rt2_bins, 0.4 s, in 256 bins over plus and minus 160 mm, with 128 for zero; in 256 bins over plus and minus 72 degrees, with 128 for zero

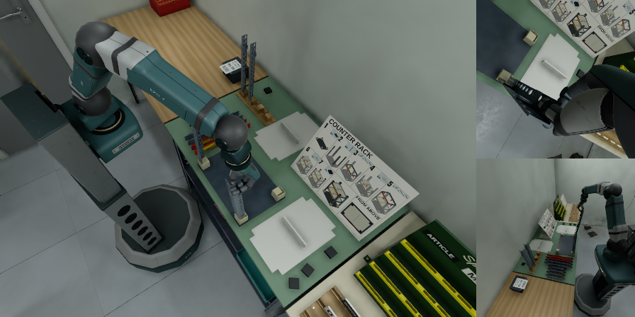R 145 -562 1215, -52 8 -85, 75 -44 -50, 0, tips 36 59 115, 20 42 117, 5 42 112. Base. Camera -94 -798 1908, 40 37 -84, 68 -73 0

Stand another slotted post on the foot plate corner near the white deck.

0 134 126 125 128 128 129 255 128 128 128 128 128 128 128 128 128 128 128 128
